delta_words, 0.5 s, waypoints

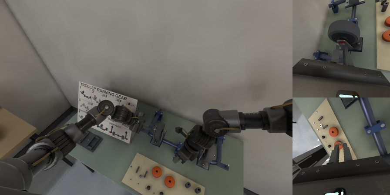R 148 679 229, -34 94 -9, 65 30 70, 14. L 29 679 404, 77 64 3, -39 50 -77, 13. Base. Camera 816, 0 73 69, 100 0 0

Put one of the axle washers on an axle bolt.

R left 16 up 35 away 114 tipaway 34 ccw 8 tipleft 25 close 2 L right 7 near 3 tipaway 0 close 13
